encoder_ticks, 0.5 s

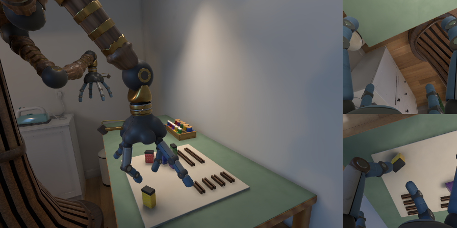R joints 107 105 -142 106 93 -36 -18, 216 -755 120, 0 0 -100, 99 15 0, 46, tips 0 -33 179, 144 0 160, 0 32 179, -146 0 157. L joints -84 57 95 136 -63 -110 41, 447 139 252, 0 0 -100, 0 -100 0, 195, tips 0 110 179, 110 0 179, 0 -110 179, -110 0 179. Torso joints 457. Base. Camera -55 -1157 409, 67 70 -24, 71 -70 -5
3263,3238,431,3256,3101,1634,1845,46,0,-33,179,144,0,160,0,32,179,-146,0,157,1087,2700,3125,3601,1328,794,2520,195,0,110,179,110,0,179,0,-110,179,-110,0,179,457,0,0,2048

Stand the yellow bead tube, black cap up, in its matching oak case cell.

3255,3220,412,3236,3087,1647,1849,46,0,-34,179,147,0,157,0,32,179,-146,0,157,1087,2700,3126,3601,1329,794,2520,195,0,110,179,110,0,179,0,-110,179,-110,0,179,457,0,0,2048
